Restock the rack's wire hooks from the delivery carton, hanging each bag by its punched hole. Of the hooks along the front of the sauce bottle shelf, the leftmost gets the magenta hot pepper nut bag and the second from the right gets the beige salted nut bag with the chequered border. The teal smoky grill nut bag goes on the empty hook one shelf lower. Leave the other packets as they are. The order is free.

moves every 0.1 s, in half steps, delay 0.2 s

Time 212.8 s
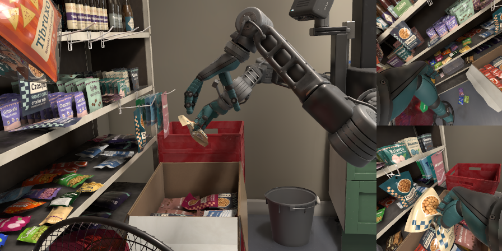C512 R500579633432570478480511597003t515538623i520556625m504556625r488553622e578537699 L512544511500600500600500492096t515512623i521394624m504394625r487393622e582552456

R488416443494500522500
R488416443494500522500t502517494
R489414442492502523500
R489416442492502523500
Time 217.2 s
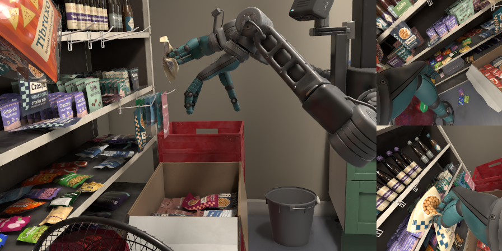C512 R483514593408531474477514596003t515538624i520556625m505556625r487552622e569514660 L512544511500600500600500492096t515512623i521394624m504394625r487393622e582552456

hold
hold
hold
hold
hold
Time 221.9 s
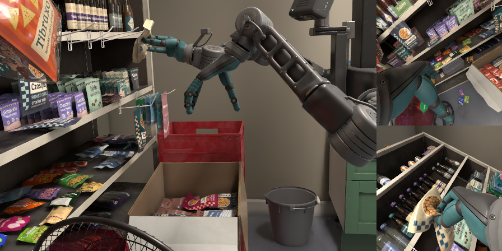C512 R464501591404482477480485597003t514538624i520556625m505556625r487552622e568514647 L512544511500600500600500492096t515512623i521394624m504394625r487393622e583552455

hold
hold
hold
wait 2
R500500500
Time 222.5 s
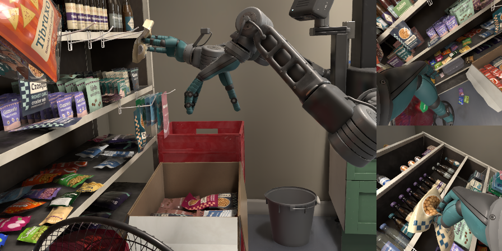C512 R464501591404482477480485597003t514538624i520556625m505556625r487552622e568514647 L512544511500600500600500492096t515512623i521394624m504394625r487393622e583552455

hold
hold
hold
hold
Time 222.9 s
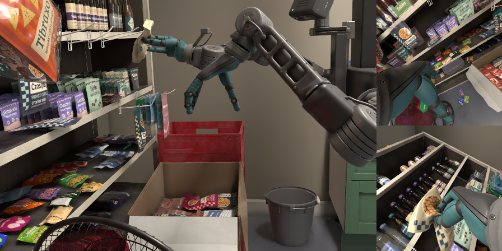C512 R464501591404482477480485597003t514538624i520556625m505556625r487552622e568514647 L512544511500600500600500492096t515512623i521394624m504394625r487393622e583552455

hold
hold
hold
hold
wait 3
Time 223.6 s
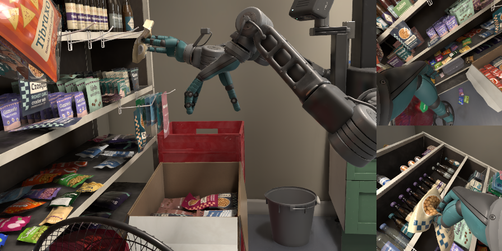C512 R464501591404482477480485597003t514538624i520556625m505556625r487552622e568514647 L512544511500600500600500492096t515512623i521394624m504394625r487393622e583552455

hold
hold
hold
hold
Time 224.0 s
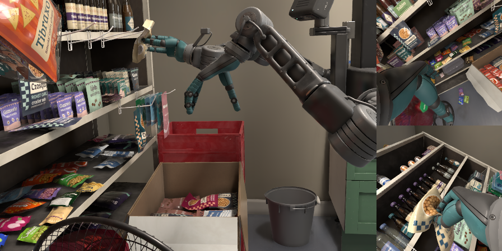C512 R464501591404482477480485597003t514538624i520556625m505556625r487552622e568514647 L512544511500600500600500492096t515512623i521394624m504394625r487393622e583552455

hold
hold
hold
hold
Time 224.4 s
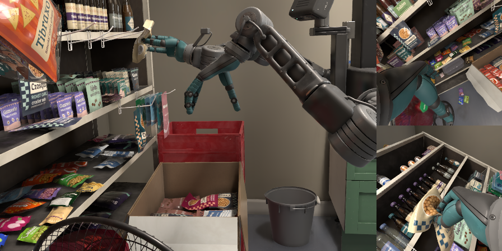C512 R464501591404482477480485597003t514538624i520556625m505556625r487552622e568514647 L512544511500600500600500492096t515512623i521394624m504394625r487393622e583552455

hold
hold
hold
hold
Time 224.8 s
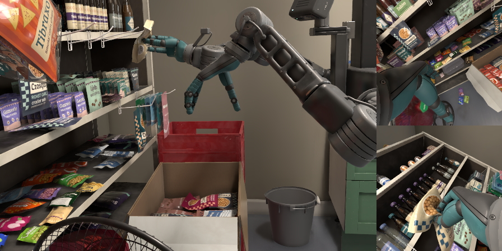C512 R464501591404482477480485597003t514538624i520556625m505556625r487552622e568514647 L512544511500600500600500492096t515512623i521394624m504394625r487393622e583552455

hold
R492502502
R483504503
R480504502
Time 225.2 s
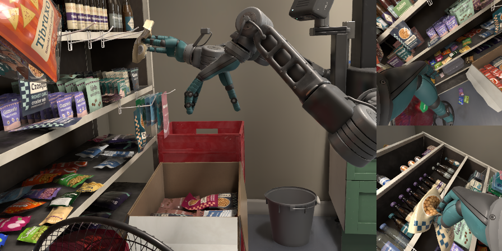C512 R464501591404482477480485597003t514538624i520556625m505556625r487552622e568514647 L512544511500600500600500492096t515512623i521394624m504394625r487393622e583552455

R481504504
R480504505
R480506505
R481506504
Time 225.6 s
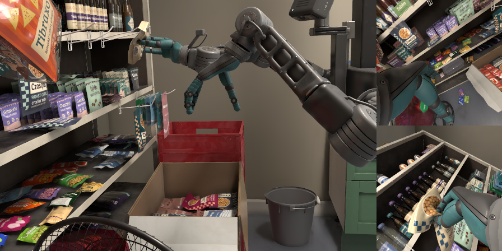C512 R459502592404482477480485597003t514538624i520556625m505556625r487552622e567516645 L512544511500600500600500492096t515512623i521394624m504394625r487393622e583552455

R483506503
R485508502
R485512502
R485514502
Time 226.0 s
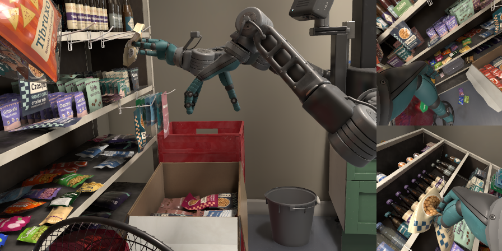C512 R455504592404482477480485597003t514538624i520556625m505556625r487552622e566518644 L512544511500600500600500492096t515512623i521394624m504394625r487393622e583552455

R486514504
R488512503
R489512502e493516500
R494508501
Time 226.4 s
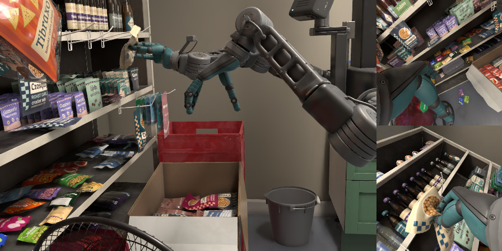C512 R452507593404482477480485597003t514538624i520556625m505556625r487552622e565520643 L512544511500600500600500492096t515512623i521394624m504394625r487393622e583552455

hold
hold
hold
hold
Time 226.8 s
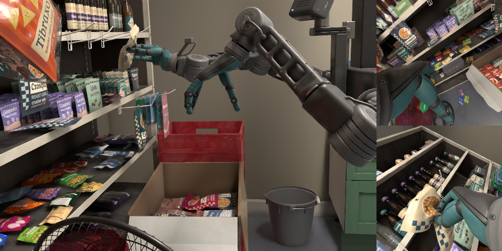C512 R452508593404482477480485597003t514538624i520556625m505556625r487552622e564522643 L512544511500600500600500492096t515512623i521394624m504394625r487393622e583552456

hold
hold
hold
hold
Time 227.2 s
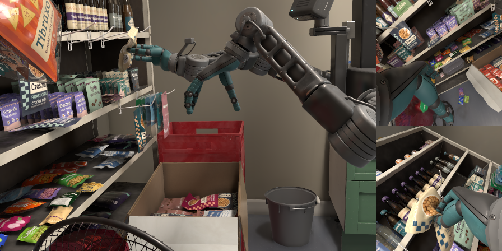C512 R452508593404482477480485597003t514538624i520556625m505556625r487552622e564522643 L512544511500600500600500492096t515512623i521394624m504394625r487393622e583552456

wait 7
R489506502
R479510503499500498500e493522495
R474512503499498494500e486530496
R473512506498500489500e488528495
R472510507498500485500e493520488
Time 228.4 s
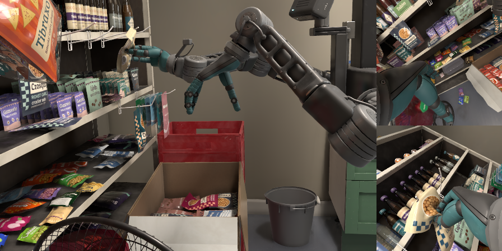C512 R449509593404483477479486597003t514538624i520556625m505556625r487552622e562526642 L512544511500600500600500492096t515512623i521394624m504394625r487393622e583552456

R471506505496500481500
R472504504495500480500
R472502504495500480500
R472500504496500481500
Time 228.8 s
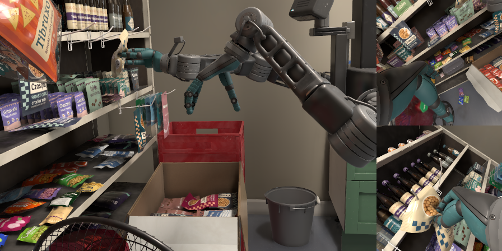C512 R443511594403494477478490597003t514538624i520556625m505556625r487552622e561529638 L512544511500600500600500492096t515512623i521394624m504394625r487393622e582552456

R477500504497500483500
R488500503498500489500
hold
hold
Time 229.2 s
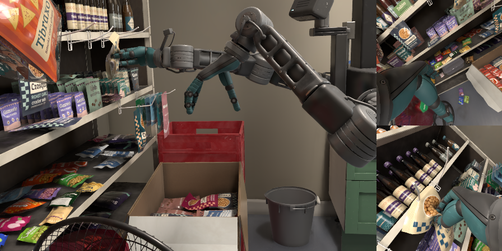C512 R437512595403506477477496597003t514538624i520556625m505556625r487552622e562530630 L512544511500600499600500492096t515512623i521394624m504394625r487393622e582552456

R500498500
hold
hold
hold
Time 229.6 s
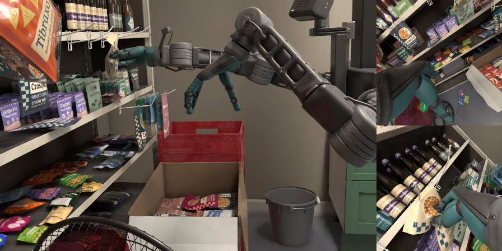C512 R437512596403507478477496597003t514538624i520556625m505556625r487552622e562530630 L512544511500600500600500492096t515512623i521394624m504394625r487393622e582552456

hold
hold
hold
hold
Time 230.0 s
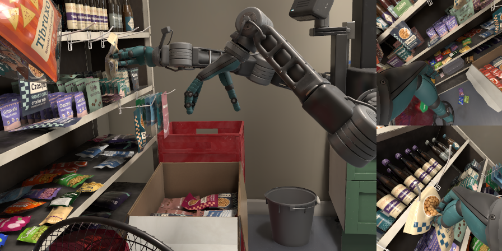C512 R437512595403507478477496597003t514538624i520556625m505556625r487552622e562530630 L512544511500600500600500492096t515512623i521394624m504394625r487393622e582552456

R500500500
hold
hold
hold
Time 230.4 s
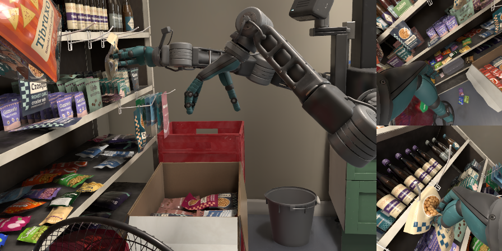C512 R437512595403507477477496597003t514538624i520556625m505556625r487552622e562530630 L512544511500600500600500492096t515512623i521394624m504394625r487393622e582552456

hold
hold
hold
hold
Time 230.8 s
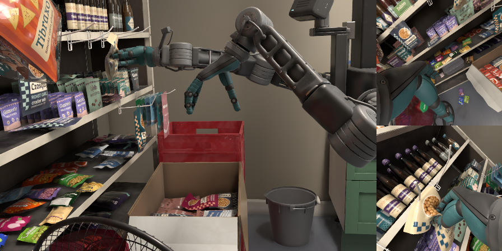C512 R437512595403507478477496597003t514538624i520556625m505556625r487552622e562530630 L512544511500600500600500492096t515512623i521394624m504394625r487393622e582552456

hold
hold
hold
hold
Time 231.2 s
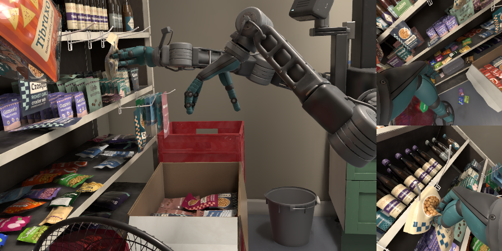C512 R437512595403507478477496597003t514538624i520556625m505556625r487552622e562530630 L512544511500600500600500492096t515512623i521394624m504394625r487393622e582552456

hold
hold
R500504500
R500510500m500495498
R500514500t502506497i500499499m499503499r499507501
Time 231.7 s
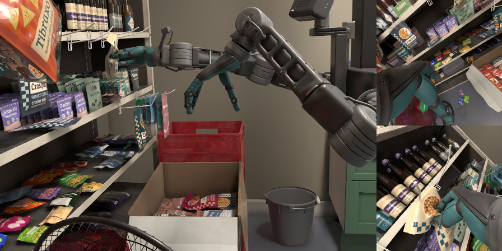C512 R437512595403507478477496597003t514538624i520556625m505556625r487552622e562531630 L512544511500600500600500492096t515512623i521394624m504394625r487393622e582552456

R500512500t501486501i501516502m499518501r499519501
R500508500t501472501i501527501m500523500r500530500
Rt501470500i500526500r501523499
Rt500481499i500520498m500516499
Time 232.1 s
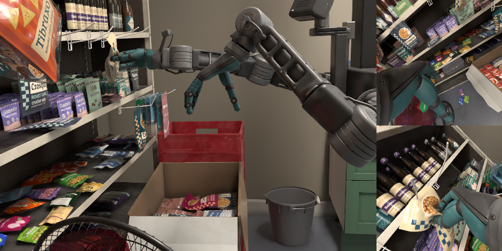C512 R437515595403507478477496597018t515532624i521564626m504566626r486564623e562531632 L512544511500600500600500492096t515512623i521394624m504394625r487393622e582552456

Rt500493499i500512498r501507499
R502500499i500503500m500505500
Ri500498501r500503500
Ri500496501m500499500
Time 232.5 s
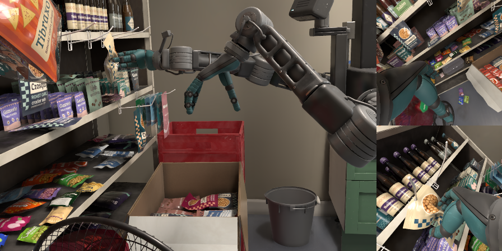C512 R437515595403507478477496597065t515508624i521589624m504586625r488584622e562531632 L512544511500600500600500492096t515512623i521394624m504394625r487393622e582552456

hold
R502500499
R504500500
R516502500
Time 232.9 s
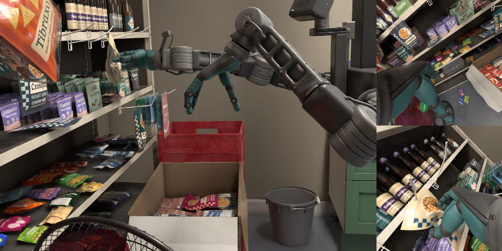C512 R438515595403507478477496597063t515508624i521586625m504586625r488586622e562531632 L512544511500600500600500492096t515512623i521394624m504394625r487393622e582552456

R531506498
R550508499
R564512500500500496500e512460565
R581516504499500491500e518452568
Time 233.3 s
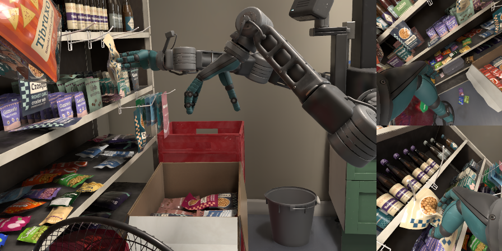C512 R443516595403506478477496597063t515508624i521585625m504586625r488586622e562528641 L512544511500600500600500492096t515512623i521394624m504394625r487393622e582552456

R591520505498500489500e521460569
R596524507496500486500
R596524509497500483500
R589522511498500485500
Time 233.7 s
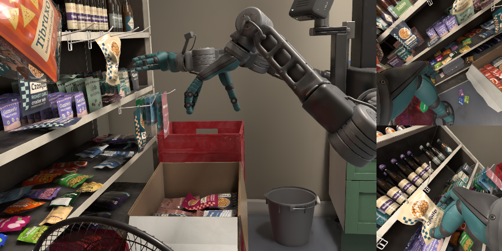C512 R461519596403512477477498597063t515508624i521585625m504586625r488586622e566519655 L512544511500600500600500492096t515512623i521394624m504394625r487393622e582552456

R581520509498500485500
R573516506498500485500
R561514506497500488500
R536508502
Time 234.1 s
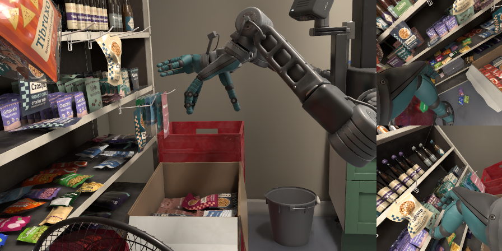C512 R480524598405522477477502597063t515508624i521585625m504586625r488586622e569516665 L512544511500600500600500492096t515512623i521394624m504394625r487393622e582552456

R512504500
hold
hold
hold
